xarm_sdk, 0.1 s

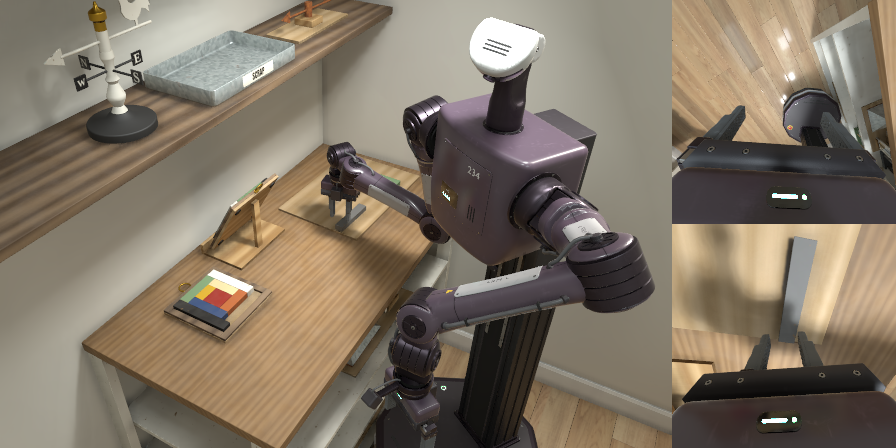R 157 -515 59, 1 0 -100, -69 73 0, 39. L 424 286 174, 0 0 -100, 0 -100 0, 110. Base. Camera 845 831 1152, -36 -72 -60, -89 45 0
right.set_servo_cartesian([157.3, -515.3, 58.8, -179.8, 0.5, -136.8])
right.set_gripper_position(303)
left.set_servo_cartesian([424.1, 286.4, 174.4, 179.9, 0.1, 0.0])
left.set_gripper_position(850)
base.move(0.0, 0.0, 0.0)

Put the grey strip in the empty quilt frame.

right.set_servo_cartesian([115.9, -532.7, 52.4, -180.0, 0.1, -148.4])
left.set_servo_cartesian([424.0, 286.4, 174.4, 179.9, 0.1, 0.0])
base.move(-0.1, 0.0, 0.0)
